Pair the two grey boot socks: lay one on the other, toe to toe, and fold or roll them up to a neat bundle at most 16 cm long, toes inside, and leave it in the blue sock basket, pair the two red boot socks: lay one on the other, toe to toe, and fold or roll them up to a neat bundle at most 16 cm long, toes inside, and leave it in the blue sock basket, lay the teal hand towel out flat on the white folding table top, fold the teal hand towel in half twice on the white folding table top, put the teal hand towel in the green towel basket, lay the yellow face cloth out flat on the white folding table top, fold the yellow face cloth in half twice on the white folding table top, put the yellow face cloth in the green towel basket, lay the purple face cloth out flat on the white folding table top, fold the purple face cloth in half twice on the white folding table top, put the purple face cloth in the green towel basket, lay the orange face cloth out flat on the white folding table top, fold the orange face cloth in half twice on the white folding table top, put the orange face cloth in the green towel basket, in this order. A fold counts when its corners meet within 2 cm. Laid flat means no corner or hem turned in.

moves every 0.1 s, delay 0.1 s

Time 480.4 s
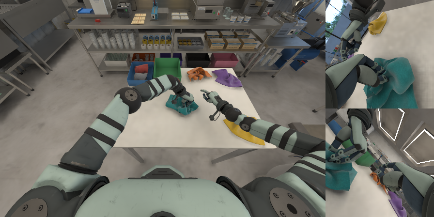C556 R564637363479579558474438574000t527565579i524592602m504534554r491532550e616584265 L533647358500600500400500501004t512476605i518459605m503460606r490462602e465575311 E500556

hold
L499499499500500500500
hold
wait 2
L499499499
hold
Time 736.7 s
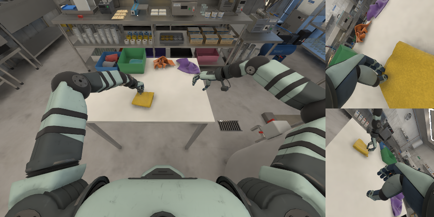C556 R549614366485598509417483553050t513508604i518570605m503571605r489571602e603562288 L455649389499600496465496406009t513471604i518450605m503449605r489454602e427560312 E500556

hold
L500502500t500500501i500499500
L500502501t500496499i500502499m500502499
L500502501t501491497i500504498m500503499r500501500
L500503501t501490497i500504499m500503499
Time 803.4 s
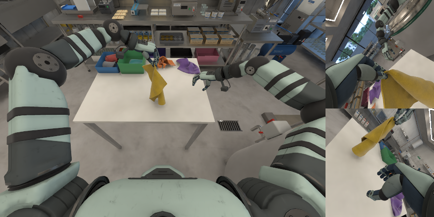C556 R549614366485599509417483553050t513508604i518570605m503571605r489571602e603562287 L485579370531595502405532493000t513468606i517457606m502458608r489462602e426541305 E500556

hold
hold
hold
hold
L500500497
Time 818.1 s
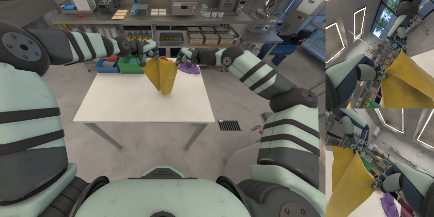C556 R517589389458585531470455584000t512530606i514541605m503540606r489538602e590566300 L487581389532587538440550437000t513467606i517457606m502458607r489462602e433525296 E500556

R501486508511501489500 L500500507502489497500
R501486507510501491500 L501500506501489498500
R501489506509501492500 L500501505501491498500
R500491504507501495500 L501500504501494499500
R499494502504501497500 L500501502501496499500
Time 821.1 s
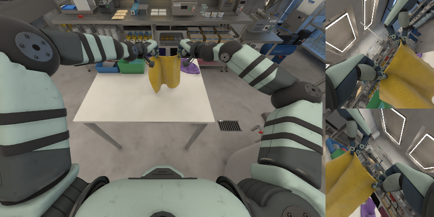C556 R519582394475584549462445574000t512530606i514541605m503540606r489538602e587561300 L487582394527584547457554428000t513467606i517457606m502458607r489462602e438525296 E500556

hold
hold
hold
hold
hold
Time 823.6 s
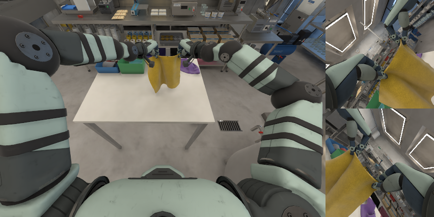C556 R519582394475584549462445574000t512530606i514541605m503540606r489538602e587561300 L487582394527584547457554428000t513467606i517457606m502458607r489462602e438525296 E500556

hold
hold
hold
hold
hold
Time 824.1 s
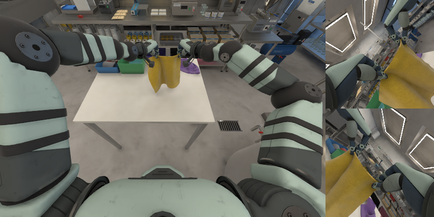C556 R519582394475584549462445574000t512530606i514541605m503540606r489538602e587561300 L487582394527584547457554428000t513467606i517457606m502458607r489462602e438525296 E500556

hold
hold
hold
hold
R498499505 L498499505
R497499514 L497499514
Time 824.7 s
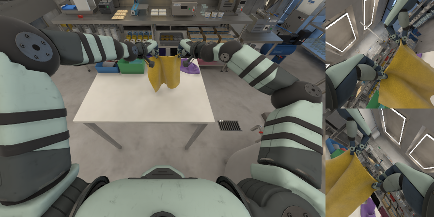C556 R519582394475584549462445574000t512530606i514541605m503540606r489538602e587561301 L487582395527584547457554428000t513467606i517457606m502458607r489462602e438525296 E500556

R495501525501500500500 L495501525501499499500
R493502532 L494502532502498498500
R493503530502500501500 L494504529502498498500
R495506520 L495506520502498498500
R497514503502500500500 L497514503502499499500
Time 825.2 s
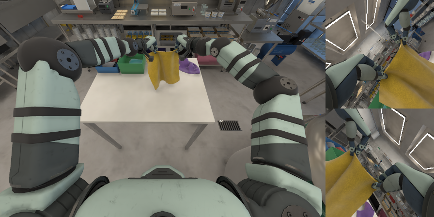C556 R516583408474583550462444574000t512530606i514541605m503540606r489538602e577561306 L485584408528583549460556428000t513467606i517457606m502458607r489462602e440535302 E500556

R499523488e508518500 L500522488
R501530478e518522495 L500529478
R502531475500500501500 L501530475
R502530473 L501530473
R502527472 L501527472501500500500e494501501
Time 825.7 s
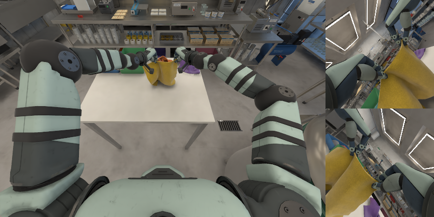C556 R516597401474582551462443573000t512530606i514541605m503540606r489538602e582568305 L485597401528582550461558428000t513467606i517457606m502458607r489462602e438536304 E500556

R502525470 L502524470
R503523469501500501500 L502523469
R504524468 L503523468500500499500
R504523468e516516487 L504523468
R504523469 L504523468
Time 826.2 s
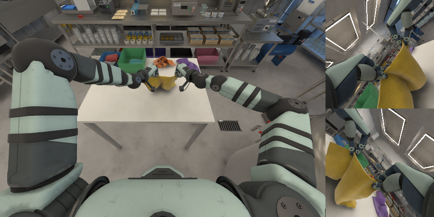C556 R518610386473581552463442572000t512530606i514541605m503540606r489538602e593575298 L486610386528581551461559429000t513467606i517457606m502458607r489462602e436535303 E500556

R504524469 L503524468501500500500
R503523470501500500500 L502524469
R502524469 L502524470
R503524469 L503523470
R503523470501500501500 L503523469500500499500t502476491
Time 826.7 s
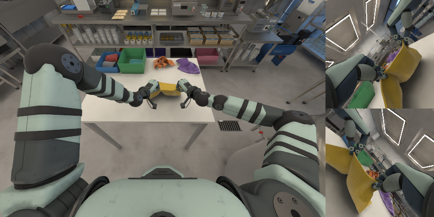C556 R519623370473581552463441572000t512530606i514541605m503540606r489538602e601582290 L488623370528581552461559429000t513467606i517457606m502458607r489462602e437538305 E500556

R503524469e509520485 L503523468
R503524469 L502523469501501499500
R503523469 L503524469
R503523469501500500500 L503524469
R502523469 L503523469501500499500e519539511
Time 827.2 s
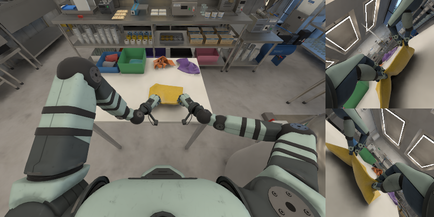C556 R521635354473580553463440571000t512530606i514541605m503540606r489538602e605591283 L490635354529580552462560430000t513467606i517457606m502458607r489462602e442548310 E500556

R502522470501500501500 L503522469e505552511
R502520473501500501500 L503521470e463565508
R501517476 L501516476501500498500e434570500
R499512482501500500500 L497509485502500498500e445553493
R499507488 L498505491e470534491
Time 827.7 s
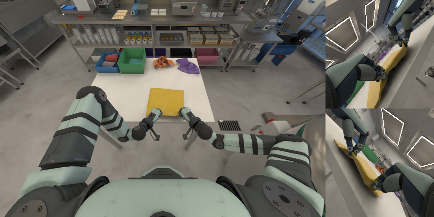C556 R522646340472579554464439571000t512530606i514541605m503540606r489538602e606599277 L491647340529580553463560430000t513467606i517457606m502458607r489462602e433576314 E500556

R501504494 L501502495
R501501498 L501500498501500500500
hold
hold
hold
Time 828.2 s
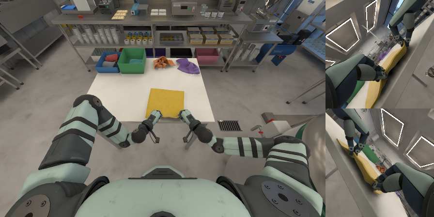C556 R522648338472579554464439570000t512530606i514541605m503540606r489538602e606601276 L491648339529579554462561431000t513467606i517457606m502458607r489462602e425585312 E500556

hold
Rt502519493i502491496m501496497r500503501 Lt501480493i500509497m502507496r500497501e496501499
Rt501501499i502505501m500513501r499513503 L500499498500501500500t500499499i501492501m501490500r499487503
Rt500478500i502529502m500530501r498533502 Lt499524500i500474502m500472500r499466502e493501498
R499500498t500469499i502537501m500540500r500537500 L500500499t500530499i500466500m500463498r498463500e491503497
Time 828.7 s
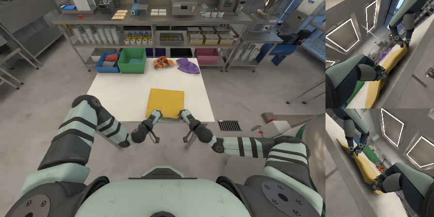C556 R522648338472579554464439570003t513529605i516544606m503545606r489546604e606601276 L491647339530579554462561431002t513468606i518454606m503453607r489454604e424585312 E500556

Rt500470498i501529499m501529498r500526498 L500500499500501500500t500534498i499470499m501472498r501475499e492503497
Rt500483499i501518498r502511498 Lt500520497m501485497r502489498e491502497
Rt500486498i500507498r501507498 L499501498500501500500t500516498i500486497r502493498
Rt501486498i500504499m500502500 L499503498500501500500t500516497e493505497
R501503498500500499500t500485497 Lt499516498e493505497
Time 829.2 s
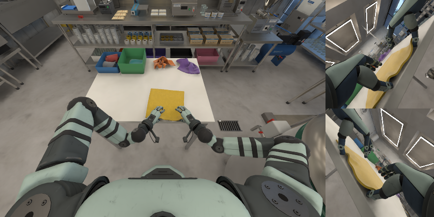C556 R522647338471579555464438570061t513507605i518580605m504580605r489579602e606601276 L491647339531578554461562432060t513493605i517423607m503420605r489421603e420587311 E500556

Rt500484497r500501500 L500503498500501501500t499517497i500495498r500499500e492506496
Rt500483497 L500504498500501501500t500518497i500496498e493504497
R500504497t500483497 L499504497t500519496e494505497
R501504496500500500500t500483497 L498504496500501500500t500519496e493507496
R501504495501500500500t500483497 L498503495501501500500t500519496e493510495
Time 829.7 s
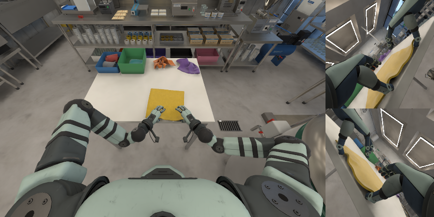C556 R522646338471578555464438570066t513502604i518581605m503581605r489581602e607601276 L492646339532578553460562432066t513498605i517420607m503419605r490419602e416588309 E500556

R501504494 L499503494t500519496e494513494
R500504493t499483496 L499503494501500500500e495514494
R501504495501500500500 L499501496t500504499e496511495
R500498496t500504501 L499498496502500499500t500491502e495509495
R500497495t500511503 L499496495t500488503e494509494
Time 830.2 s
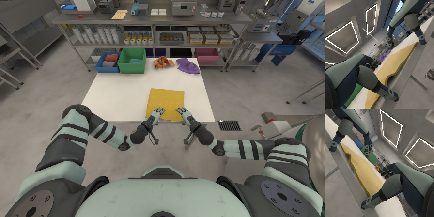C556 R522647336471577556464437569081t512485601i518581605m503581605r489581602e607602274 L491647337532578554460563433081t513514602i517420607m503419605r490419602e413593306 E500556

R500497494501500501500t500512503 L499497494501500499500t500491502e494509494
R500499495502500501500 L500498495501500499500t500495501e495508495
R500500495 L500500495502501499500e495509494
R500500496502499501500 L500500495502501499500e495509494
R499500495502499501500 L499500494502501499500e495509494
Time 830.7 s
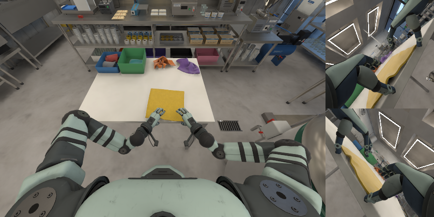C556 R523646334470576558465435567071t513497605i518581605m503581605r489581602e607603273 L491646335534576556461565435071t513503604i517419607m503419605r490419602e410598303 E500556

R500500495502499501500 L499499494502501498500e495508494
R500500495 L499500494502501498500e495509493
R500500496502499501500 L500500494e495509493
R500500496502499501500 L500500495502501499500e495508493
R500500496502499501500 L499500495502501499500e495508493
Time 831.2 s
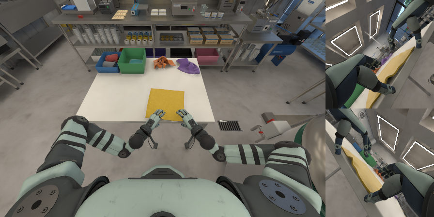C556 R523646332467573560465432564071t513498605i518581605m503581605r489581602e607604272 L491646332536573557461568438071t513502604i517419607m503419605r490419602e407603300 E500556

R500500496 L499500495502501499500e496507494
R499500497501500500500 L500500496e498504496
R499499498
hold
hold
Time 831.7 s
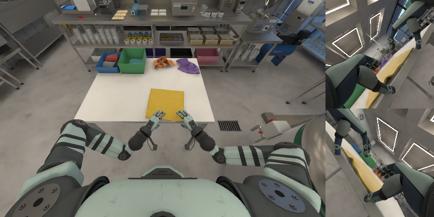C556 R522647331467572561465431563071t513498605i518581605m503581605r489581602e607605271 L491647331538572559461570440071t513502604i517419607m503419605r490419602e406606297 E500556

L497500499t500503500m500497500r500497500
L494500500t500506499i500493498m500493500r500493500e492500495
R500500500 L490500500499499500500e486501490
L486500500498498501500e485498491
R501501500 L482501501498498501500t500502500
R501502501500501501500 L481502502498498501500
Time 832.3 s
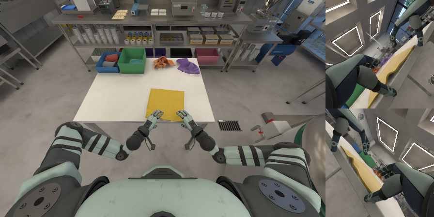C556 R523647331467572561465431563071t513498605i518581605m503581605r489581602e607605271 L487647331536573558461568438081t513508604i517414605m503413605r490412602e401606294 E500556

R501503501 L482503502498498501500
R501503501500501500500 L483504503498498501500
R502504500 L483505503498498501500
R502505501500501500500 L484506503498498501500
R502507501501501501500 L485507504498498502500
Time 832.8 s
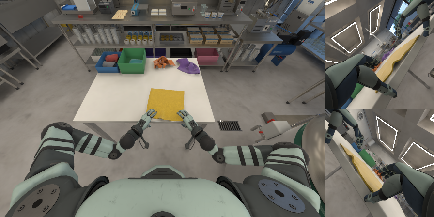C556 R524648332467572561466430563071t513498605i518581605m503581605r489581602e607605271 L478649333533576557463565434081t513509604i517414605m503412605r490412602e395601291 E500556

R502510501502501501500 L485509505497499502500
R502514500502500501500 L488512504497500502500
R502517500502500501500 L492514503497500502500
R501516500 L497514501
R500514499501500500500 L499513500
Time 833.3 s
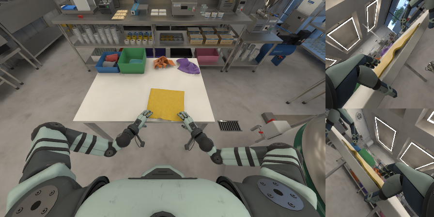C556 R525655333467570563468428562071t513498605i518581605m503581605r489581602e605609272 L471655335529579553462561430081t513509604i517414605m503412605r490412602e392598290 E500556

R500510499 L500510499
R500506499 L500507499
R500502499
hold
L500501499
